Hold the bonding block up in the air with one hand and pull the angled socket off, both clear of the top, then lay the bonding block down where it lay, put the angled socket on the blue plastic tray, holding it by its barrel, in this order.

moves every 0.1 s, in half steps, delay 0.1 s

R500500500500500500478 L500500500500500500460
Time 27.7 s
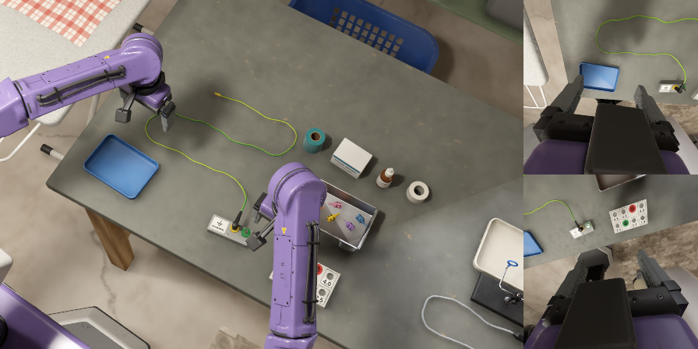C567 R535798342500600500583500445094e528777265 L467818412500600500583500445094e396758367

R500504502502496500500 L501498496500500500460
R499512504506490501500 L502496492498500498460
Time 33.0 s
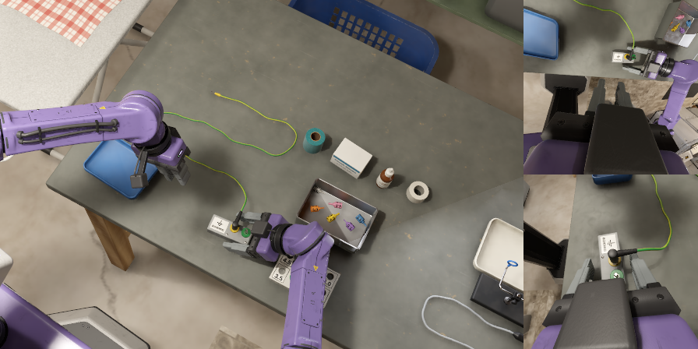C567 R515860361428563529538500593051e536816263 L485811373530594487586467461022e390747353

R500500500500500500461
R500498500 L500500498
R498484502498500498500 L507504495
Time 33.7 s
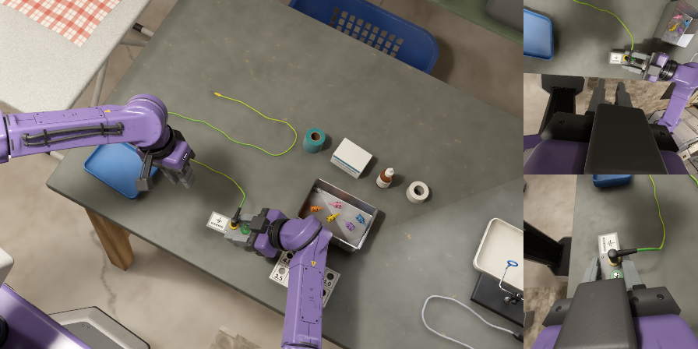C567 R514854361432568528538500593039e536813264 L488813372532594486586465462022e391748353

R467420511488500469500 L536522485497496493500
R464424515487500467500 L538524484
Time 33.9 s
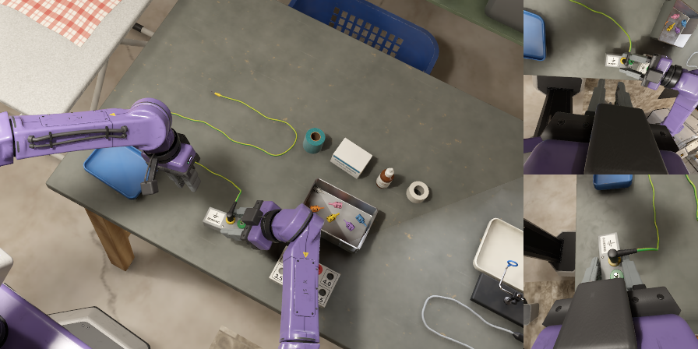C567 R511847362439575525538500593039e536809265 L491815371534593486585463463022e393749353

R462428514487500467500 L534524485497498495500
R467440513488500471500 L529520488497498495500
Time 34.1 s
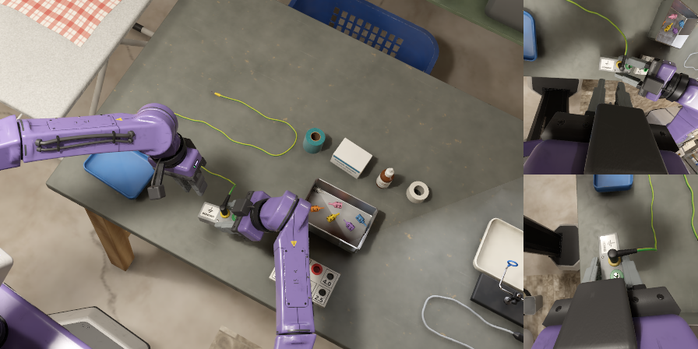C567 R508841364447582522538500593039e536805267 L495817369535592485585462464022e396750353

R471454510490500478500 L520516492497498495500
R482472506 L513512495499498496500
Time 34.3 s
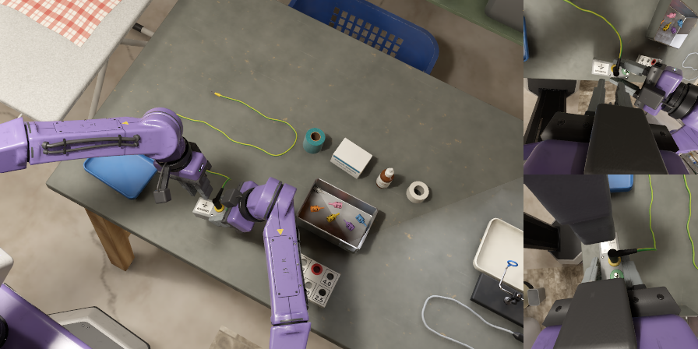C567 R505836365455587518538500593039e535800271 L497819368536592484585460465022e398752353

hold
hold
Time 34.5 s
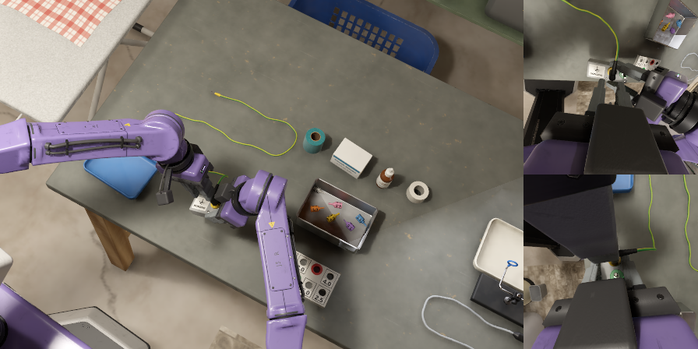C567 R504834365458589517538500593039e534798273 L498820368538591484585459466022e399752353

hold
L498498500
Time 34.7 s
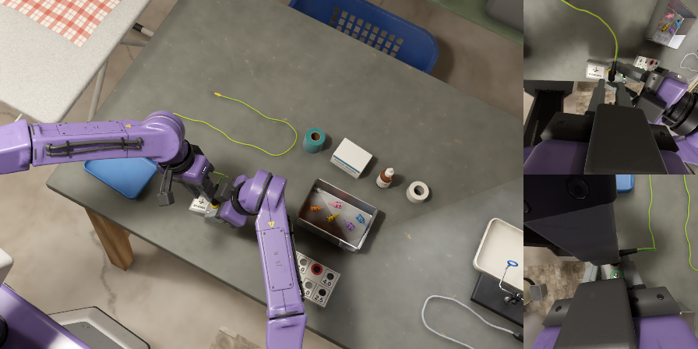C567 R504833365458589517538500593039e534798273 L498820368538591484585459466022e399752353

hold
hold
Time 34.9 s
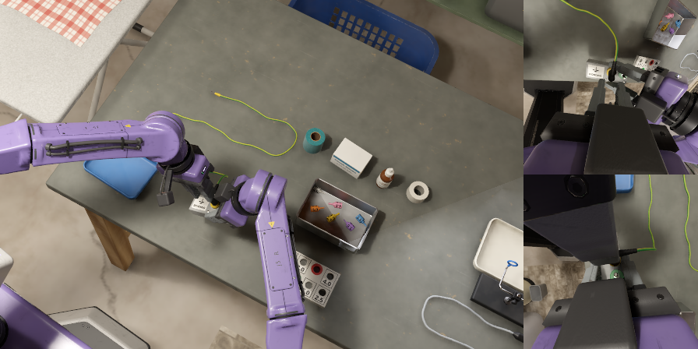C567 R504833365458589517538500593039e534798273 L498820368538591485585459466022e399752353

R500498500
L498498500
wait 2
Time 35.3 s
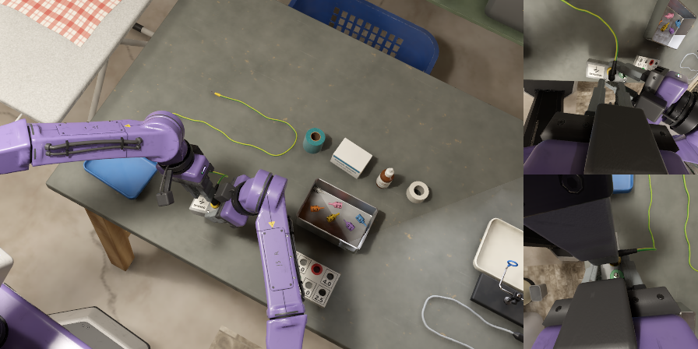C567 R504833365458589517538500593039e534798273 L498820368538591485585459466022e398752353

hold
L502508498
L507516495
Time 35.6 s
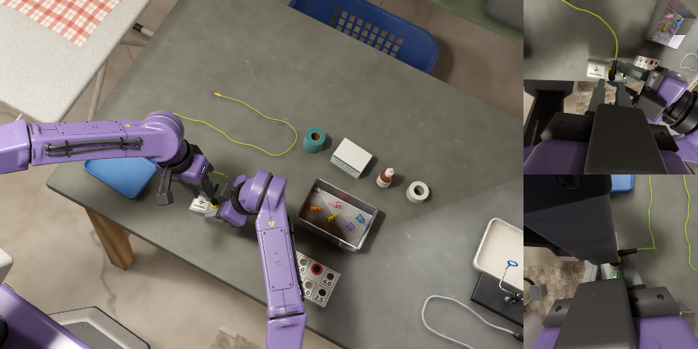C567 R504833365458589517538500593039e534798273 L498820368538591484585459466022e398752353

L511526494
L513528495502500502500
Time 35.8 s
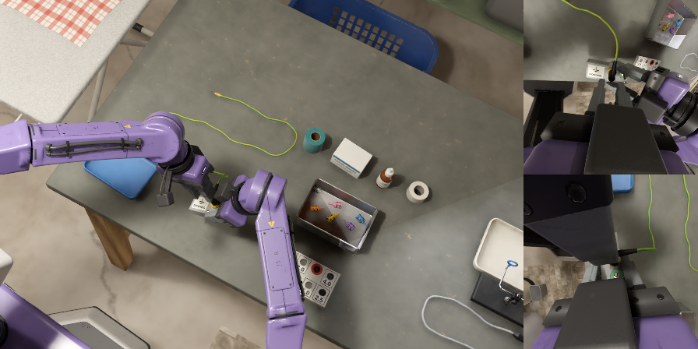C567 R504833365458589517538500593039e534798273 L499821367538591484585459466022e399752353

L513530495
L511528496
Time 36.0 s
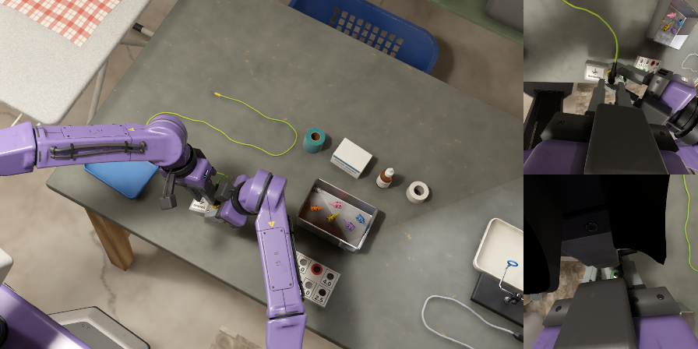C567 R504833365458589517538500593039e534798273 L500823367537591485585459466022e401754353

L509522496
L507516497
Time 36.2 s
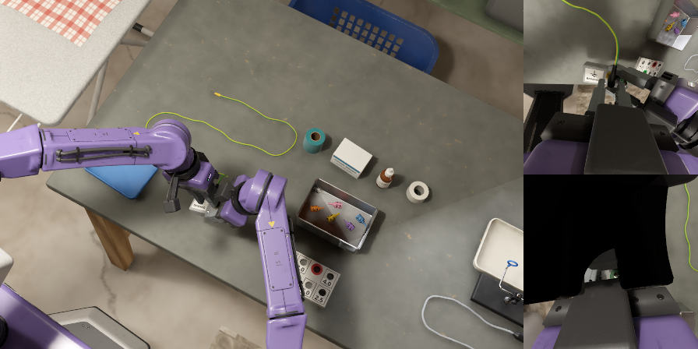C567 R504834365458589517538500593039e534798273 L501826366537592485585460465022e402755353

hold
L500504498
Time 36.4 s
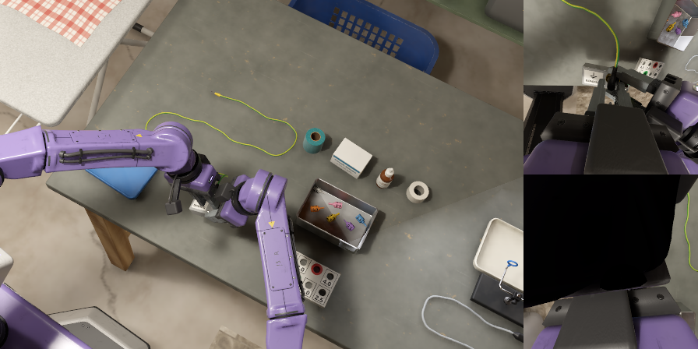C567 R504833365458589517538500593039e534798273 L502828366537592485585460465022e403755353

hold
L498500500
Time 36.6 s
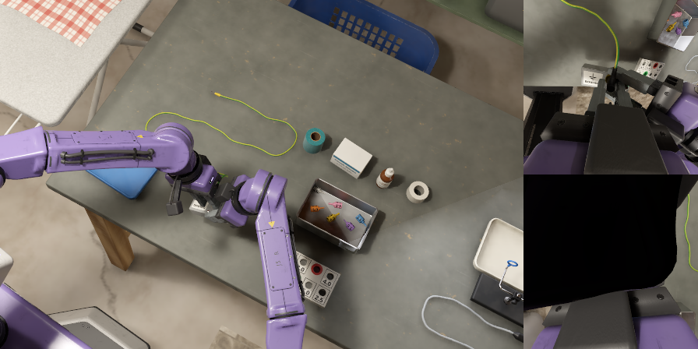C567 R504833365458589517538500593039e534798273 L502828366537592485585460465022e403756353

hold
L500500500500500500478
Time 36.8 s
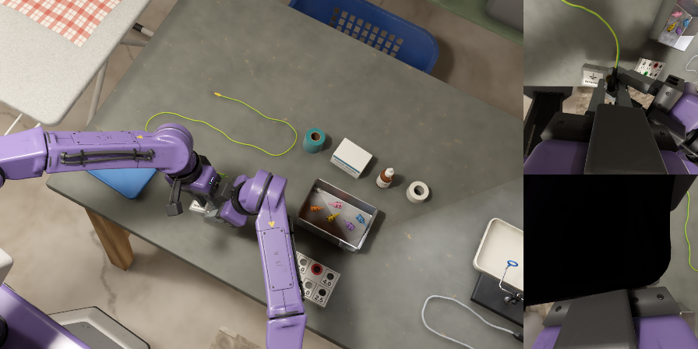C567 R504833365458589517538500593039e534798273 L502828366537592485585460465022e403756353

L500500500
hold
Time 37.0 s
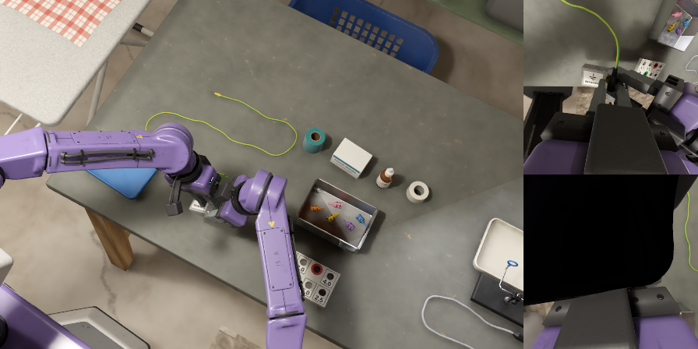C567 R504834365458589517538500593039e534798273 L502828366537592485585460465013e403756353

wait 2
L498496500
L496492501
R500498500500500498500 L496488501
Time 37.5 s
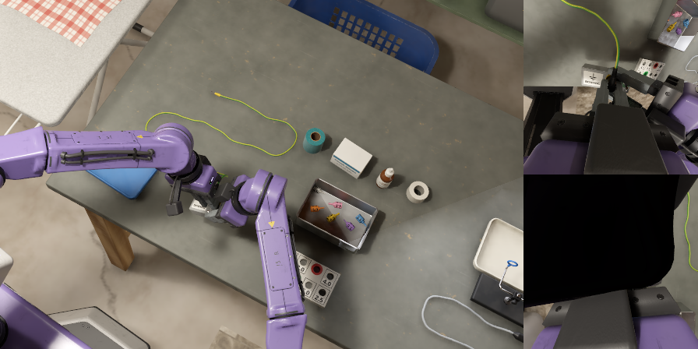C567 R504833365458589517538500593039e534798273 L502828366537592485585460465013e403756353

R500498500498500498500 L493484503
L491480504
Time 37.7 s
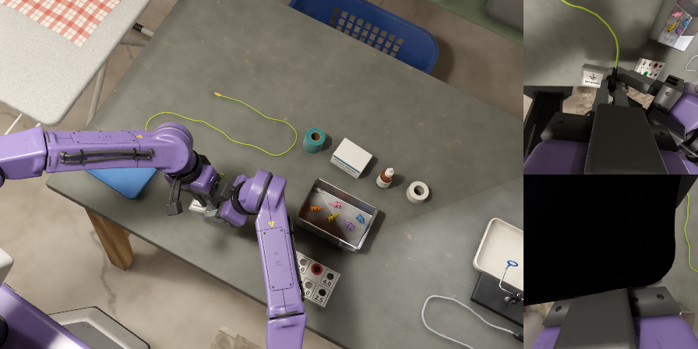C567 R503833365458589517538500593039e534798273 L502828366537592485585460465013e403755353

L491476504500500498500
R504506499497502495500 L491472506
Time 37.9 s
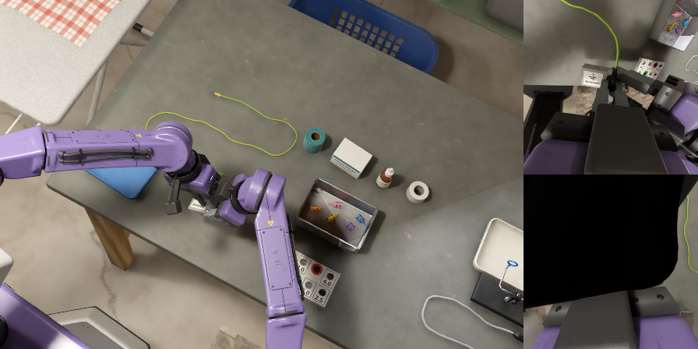C567 R503832365458589517537500593039e534797274 L501827366537592485585460465013e403755353

L489468506
R507510497 L486464507
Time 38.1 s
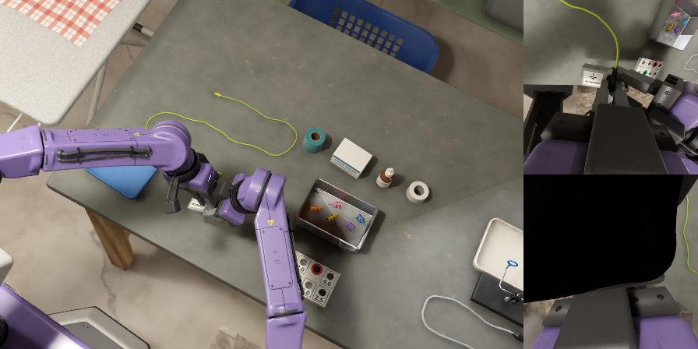C567 R503832366458589517537500593039e534797274 L501826366537592485585460465013e402755353

L484464507
L489474504
